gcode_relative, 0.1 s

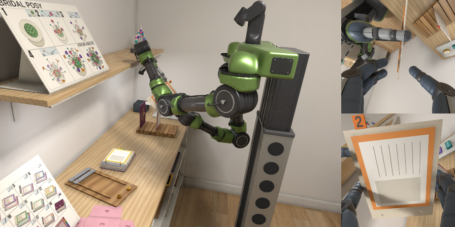R 462 -291 315, 62 -79 -4, -52 -37 -77, 126, tips 0 -73 145, 12 72 146, -12 72 146. L 470 -288 420, -55 -27 -79, 56 -82 -11, 40, tips 0 29 146, 12 -27 147, -12 -28 147. Base. Camera 155 1094 760, 17 -92 -36, -98 -20 6

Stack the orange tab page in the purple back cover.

T1 G91 G1 X0.0 Y0.0 Z0.0 A0.0 B0.0 C0.0 S112.9
T2 G91 G1 X0.0 Y0.0 Z0.0 A0.0 B0.0 C0.0 S88.5
T2 M100 (thumb) 0.0 8.0 0.3
T2 M100 (index) 0.0 -8.3 0.3
T2 M100 (middle) 0.0 -8.2 0.4
